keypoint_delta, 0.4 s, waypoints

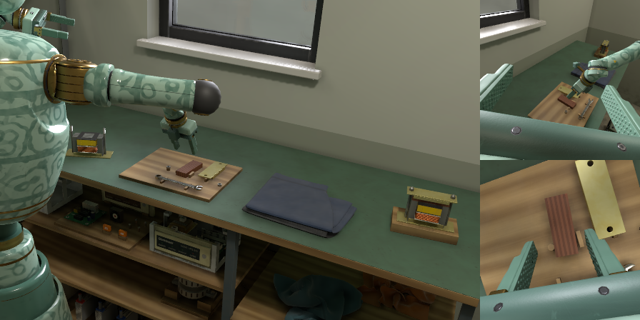R -134 705 1609, 20 91 37, 88 -1 -47, 60. L -515 343 1648, 97 18 13, 11 15 -98, 110. Base. Camera 815, 3 42 91, 100 -7 0

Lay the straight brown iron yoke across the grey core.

R504517507502499500501499498 L500500500 B500500500
